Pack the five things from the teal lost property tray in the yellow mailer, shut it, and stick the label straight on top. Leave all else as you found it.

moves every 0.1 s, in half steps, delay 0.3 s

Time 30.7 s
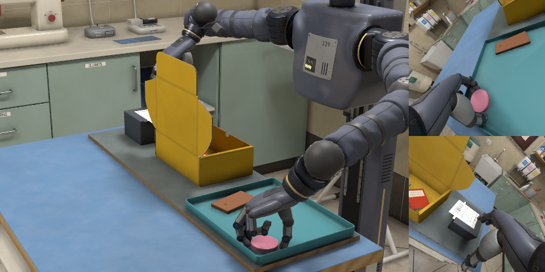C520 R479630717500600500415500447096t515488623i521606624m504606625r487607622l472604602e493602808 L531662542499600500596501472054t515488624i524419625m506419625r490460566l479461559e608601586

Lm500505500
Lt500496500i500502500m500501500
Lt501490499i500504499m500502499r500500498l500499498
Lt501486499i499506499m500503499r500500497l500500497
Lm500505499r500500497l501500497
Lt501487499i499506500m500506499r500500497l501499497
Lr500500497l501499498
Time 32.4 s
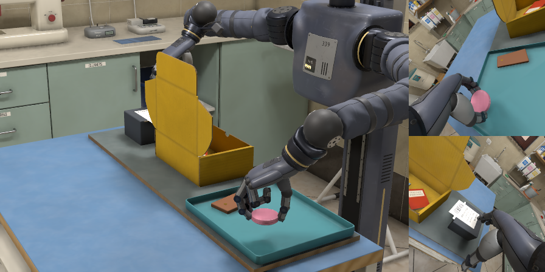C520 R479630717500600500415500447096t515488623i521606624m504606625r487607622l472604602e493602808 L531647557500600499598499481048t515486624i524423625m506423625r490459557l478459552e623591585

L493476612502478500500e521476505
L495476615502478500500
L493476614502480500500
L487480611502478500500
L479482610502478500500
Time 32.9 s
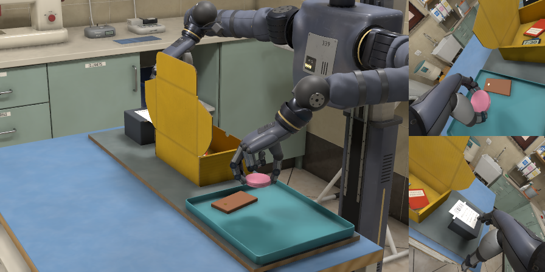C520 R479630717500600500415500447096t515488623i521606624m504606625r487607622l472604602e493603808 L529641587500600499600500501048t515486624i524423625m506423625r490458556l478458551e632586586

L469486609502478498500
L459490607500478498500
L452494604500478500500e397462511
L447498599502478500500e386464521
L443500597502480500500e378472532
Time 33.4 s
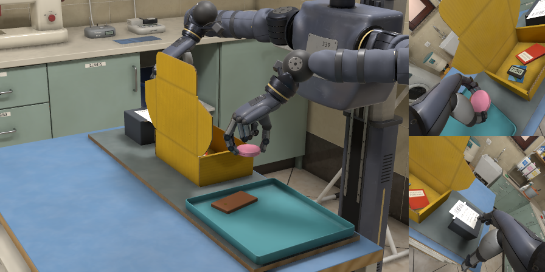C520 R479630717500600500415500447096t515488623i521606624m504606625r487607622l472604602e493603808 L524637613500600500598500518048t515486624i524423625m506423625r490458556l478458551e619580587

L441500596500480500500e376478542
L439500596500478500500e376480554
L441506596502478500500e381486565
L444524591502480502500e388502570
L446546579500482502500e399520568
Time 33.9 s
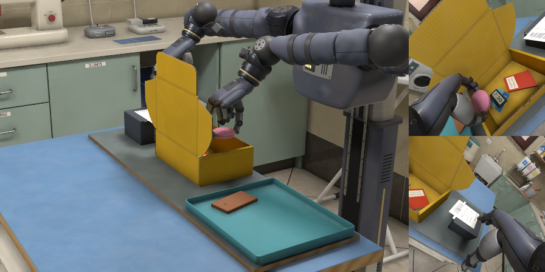C520 R479630717500600500415500447096t515488623i521606624m504606625r487607622l472604602e493602808 L509636640500600500593500537048t515486624i524423625m506423625r490458556l478458551e587572596

L457574554500488500500e421540553
L469594530500494500500e444556536
L484582510e469548518
L496552501
L500522498
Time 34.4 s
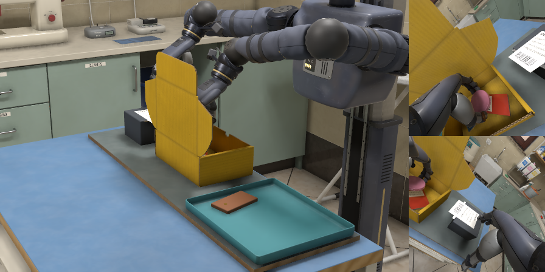C520 R479630717500600500415500447096t515488623i521606624m504606625r487607622l472604602e493602808 L494652660501600500586500551048t515486624i524423625m506423625r490458556l478458551e563579611

hold
L500500500
L500500500500498500500
hold
Lt500490499i500505500m500504499r500499500
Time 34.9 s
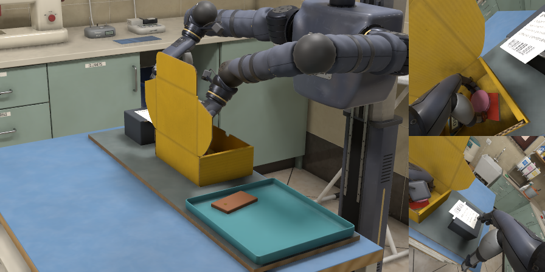C520 R479630717500600500415500447096t515488623i521606624m504606625r487607622l472604602e493602808 L493659660500600500586500551048t515486624i524423625m506423625r490458556l478458551e561583612

L502502500t500496500i500502500m500502500
L502504500t500501500i500499500m500499500r500501500
Lt500502500i500498500m500498500r500501500
Lt500503500i500497500m500497500
L500498500t500504500i500496500m500496500
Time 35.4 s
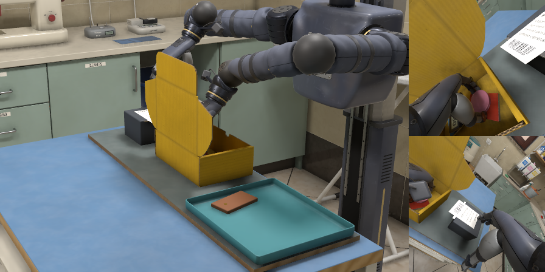C520 R479630717500600500415500447096t515488623i521606624m504606625r487607622l472604602e493602808 L493659660500600500586500552049t515487625i524422626m506423625r490457556l478458551e561584612

L500494500t500509500i500490500m500488500r500500503l500501501
L502474500t500513500i500485500m500483500r500501504l501502505
L506450499500502500500m500487500r500499505l500501504
L516426490500508500500m500494500r500501505l500501503e531452482
L526412478500514500500r500501505l500500502e549444471
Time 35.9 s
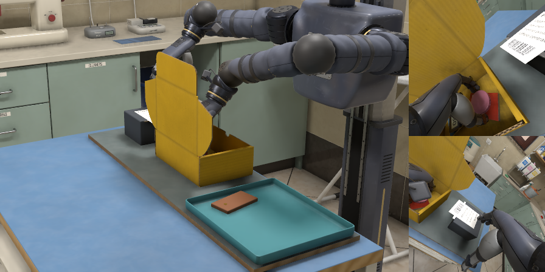C520 R479630717500600500415500447096t515488623i521606624m504606625r487607622l472604602e493602808 L494657660500600500586500552071t515497625i524410626m506410626r490459559l478460553e561582612

L535420459500524500500e572458452
L541446444500532500500l501500502e588476441
L544470434502536500500r500500501
L543486432500536498500r500500501l500500502
L543496432500536498500
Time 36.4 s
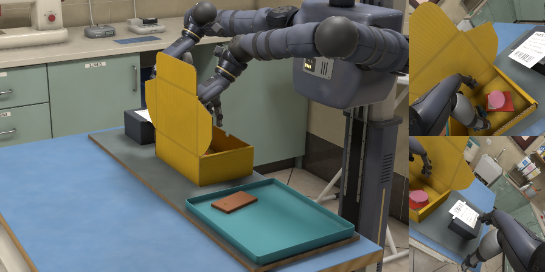C520 R479630717500600500415500447096t515488623i521606624m504606625r487607622l472604602e493602808 L502637651500600500594501533083t515503625i524404626m507404626r490460565l478460557e577572602

L542500434500536500500l500500501
L542502434500536500500
L541500431500538500500e586516477
L541500431500538500500
L541500431500536500500
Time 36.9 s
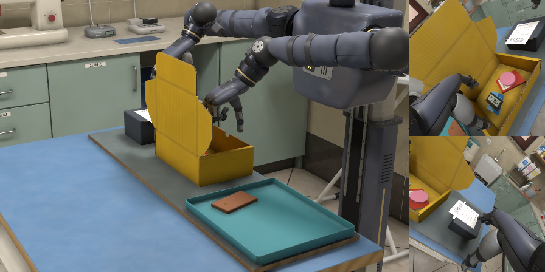C520 R479630717500600500415500447096t515488623i521606624m504606625r487607622l472604602e493602809 L513637633500600500600500500083t515503625i524404626m507404626r490460566l478460559e603577589

L537502433500536500500
L531502432498538500500
L523502431498538500500
L515504429500538500500
L505506428500538500500
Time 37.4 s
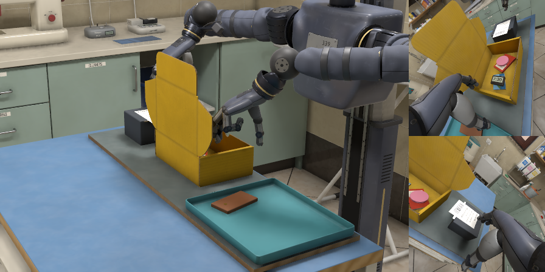C520 R479630717500600500415500447096t515488623i521606624m504606625r487607622l472604602e493602809 L523637614500600500594500467083t515503625i524404626m507404626r490460566l478460559e621583586

L497506427498538500500
L489510427498538500500e460506500
L481516428498536500500
L482544443500528500500
L487576464500518500500
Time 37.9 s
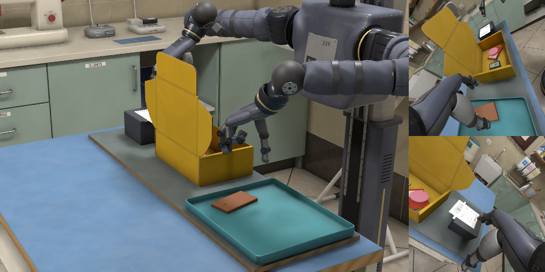C520 R479630717500600500415500447096t515488623i521606624m504606625r487607622l472604602e493602808 L523639595500600500578500437083t515503625i524404626m507404626r490460566l478460559e619588585

L495582481498510500500
L499566494
L500538500
hold
hold
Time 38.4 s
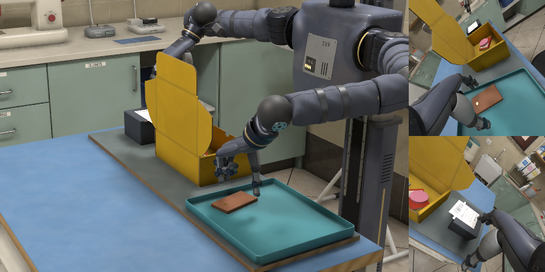C520 R479630717500600500415500447096t515488623i521606624m504606625r487607622l472604602e493602808 L520656588500600500569500428083t515503625i524404626m507404626r490460566l478460559e610595586

hold
L502510500
L502520500e498500500
L500522500
L500514500
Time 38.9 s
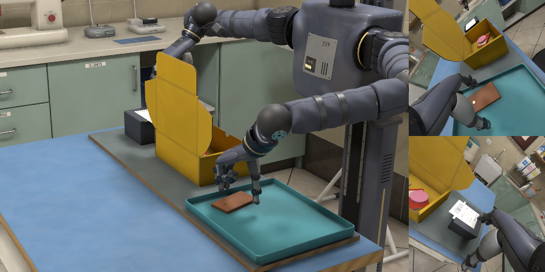C520 R479630717500600500415500447096t515488623i521606624m504606625r487607622l472604602e493602808 L521658588500600500569500428083t515503625i524404626m507404626r490460566l478460559e610596586

L507512495
L512506488
L515506484
L514506486
L507502495
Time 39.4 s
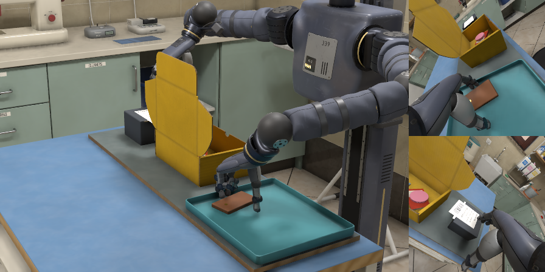C520 R479630717500600500415500447096t515488623i521606624m504606625r487607622l472604602e493602808 L522661586500600500569500428083t515503625i524404626m507404626r490460566l478460559e610597586

L497496504
hold
hold
hold
L500500500
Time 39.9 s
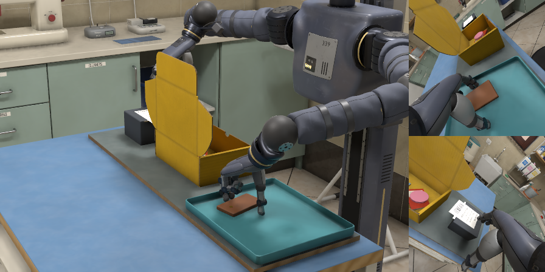C520 R479630717500600500415500447096t515488623i521606624m504606625r487607622l472604602e493602808 L523661585500600500569500428083t515503625i524404626m507404626r490460566l478460559e611598586

Lt500497500i500504500m500504500
L497500504t500490500
L495500505t500494500i500504500m500505500
L493500507i500505500m500505500
L495500505t500498500m500505500
L495498505t500500499i499500500m500500499
L495498505t500494500i499501500m500502500r500500499
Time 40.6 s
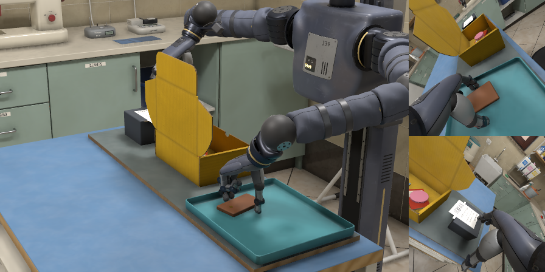C520 R479630717500600500415500447096t515488623i521606624m504606625r487607622l472604602e493602808 L522661586500600500569500428071t515496625i524409626m506410626r490460566l478460559e611598586

Lt500499500i500502500r500499500
Lt500497500m500503500r500500499
L500500500t500501500m500501500r500500501
hold
Lt500496500i500504500m500504500
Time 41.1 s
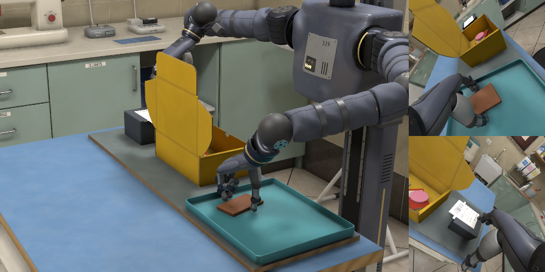C520 R479630717500600500415500447096t515488623i521606624m504606625r487607622l472604602e493602808 L521661587500600500569500428063t515492624i524413626m506414625r490460566l478460559e610598586

L500504500i500505500m500505500
L498508502500502500500m500505500
L498508500t500496500i500505500m500505500
L500504500t500496500i500505500m500505500
Lt500496500i500505500m500505500
Lt500499500i500501500m500501500
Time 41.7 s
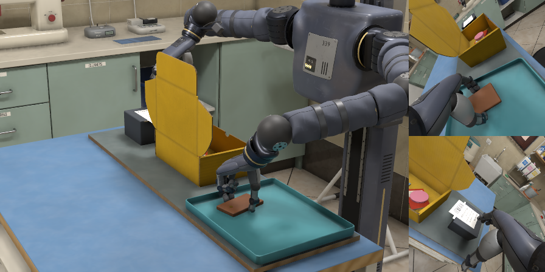C520 R479630717500600500415500447096t515488623i521606624m504606625r487607622l472604602e493602808 L520662587500600500569500427053t515488624i524419626m506419625r490460566l478460559e609598586

Lt500495500i500501500m500502500r500500499
Lt500490499i499503499m500503499r500500497l501500498
Lt501487499i499505500m500505499
Lr500500497l501499497
Lt501488499i500506500m500507499r500500497
Li500507499r500500497l500500498
Lr500500497l500500498
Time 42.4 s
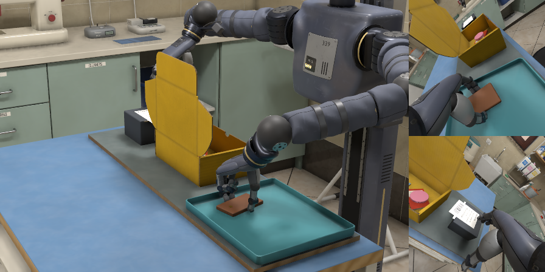C520 R479630717500600500415500447096t515488623i521606624m504606625r487607622l472604602e493602808 L521662587500600500569500427051t515486624i524420626m506421625r490460564l479460557e609598586

hold
L500502498r500499497l500499498
L500486498
L502464502500498500500
Re500502500 L506436517500490500500r500499498l500499498e525466498
L513420534500482500500e541458496
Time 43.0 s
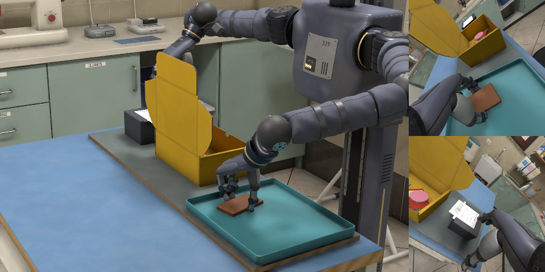C520 R479630717500600500415500447096t515488623i521606624m504606625r487607622l472604602e493602808 L521661587500600500569500427050t515487625i524421625m507421625r490459558l478459553e609598586

L516426553500474500500e551462498
L517446563500468500500r499499499e551470500
L512460567502464500500e540472502
L506466568502462500500
L498472568502464500500
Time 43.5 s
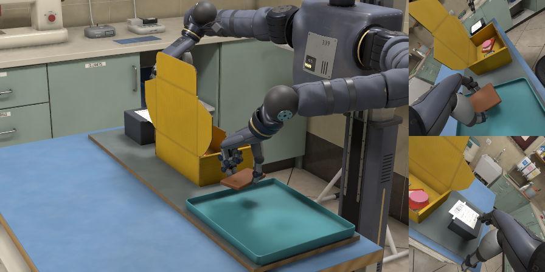C520 R479630717500600500415500447096t515488623i521606624m504606625r487607622l472604602e493602808 L523645596500600499579500439050t515487625i524421625m507421625r490458557l478458551e620589585

L491478570502464500500
L481484570500464498500
L473488571500462498500
L465492570502462500500
L461496571502462500500
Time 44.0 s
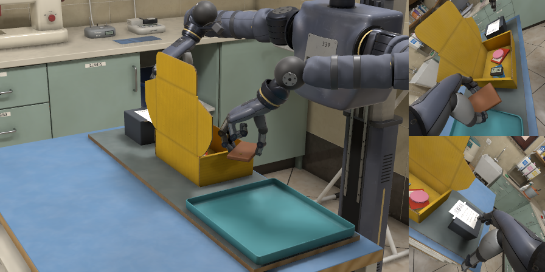C520 R479630717500600500415500447096t515488623i521606624m504606625r487607622l472604602e493603808 L522637616500600500596500471050t515487625i524421625m507421625r490458556l478458551e621582586

L459498571500464500500
L457500570500464500500e409468525
L455500570500462500500e404470532
L455500570500462500500e401476540
L457502572502462500500e402482548
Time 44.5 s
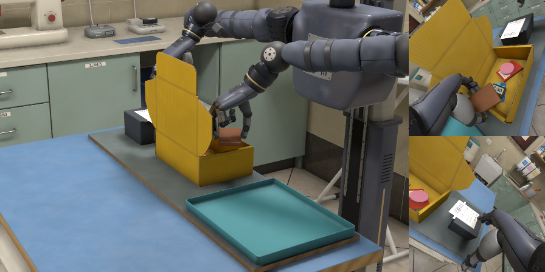C520 R479630717500600500415500447096t515488623i521606624m504606625r487607622l472604602e493603808 L513636633500600500600500501050t515487625i524421625m507421625r490458556l478458551e602574590

L457508570502462502500e402486556
L455522568500464500500e402498562
L454540564500466500500e403512566
L461566547500474500500e419532556
L471584528500482500500e439548541
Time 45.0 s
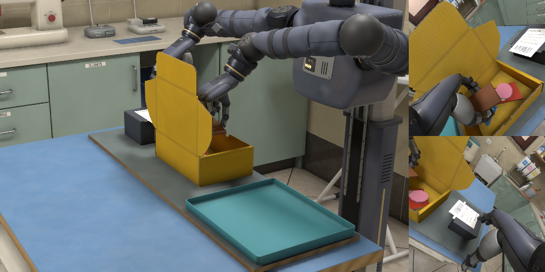C520 R479630717500600500415500447096t515488623i521606624m504606625r487607622l472604602e493602808 L501638651500600500594500535050t515487625i524421625m507421625r490458556l478458551e575570604

L486570512e467542519
L496540501e487524506
L500516498500500502500
hold
hold
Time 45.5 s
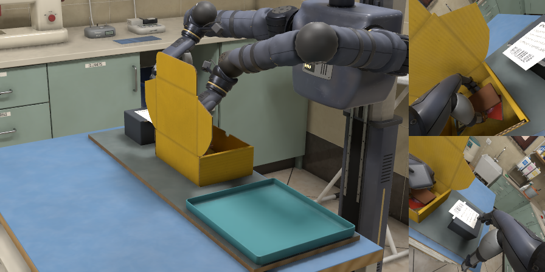C520 R479630717500600500415500447096t515488623i521606624m504606625r487607622l472604602e493602808 L493655661501600500586499551050t515487625i524421625m507421625r490458556l478458551e562579613

hold
L500502500t500491499i499504500m500505499
Lt500497500i500501500m500502500
L502502500t500501500i500499500m500499500
Lt500502500i500498500m500498500
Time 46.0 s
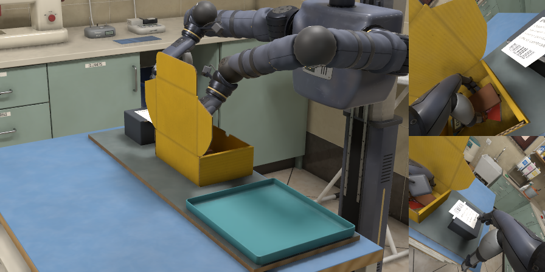C520 R479630717500600500415500447096t515488623i521606624m504606625r487607622l472604602e493602808 L493656660500600500586500551050t515487625i524421625m507421625r490458556l478458551e561579613

L500498500t500503500i500497500m500497500
L500490500t500504500i500496500m500496500
L504468501t500511500i500489500m500488500r500500503l501502503
L510444503t500518500i500482500m500481500r500501504l500501503
L512420502495500507500t500519499i500480499m500479500r500500505l500501504e518450499
